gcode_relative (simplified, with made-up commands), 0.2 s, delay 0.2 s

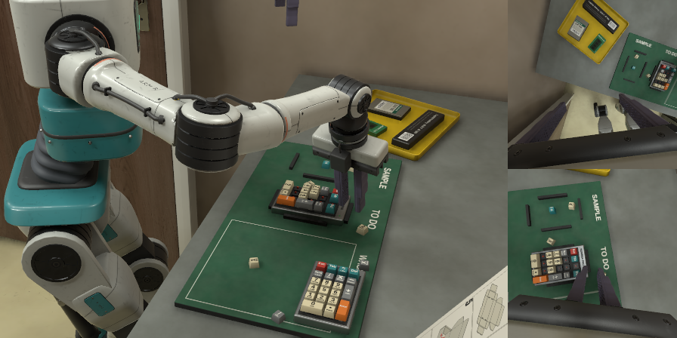R 530 -267 867, 17 19 -97, 73 -69 -1, 24. L 480 180 1100, 0 0 -100, 0 -100 0, 128. Base. Camera 182 -1251 1580, 13 84 -53, 99 -15 1

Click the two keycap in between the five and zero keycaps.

T1 G91 G1 X3.2 Y-2.9 Z-5.7 A-0.1 B-0.1 C-0.8 S23.8
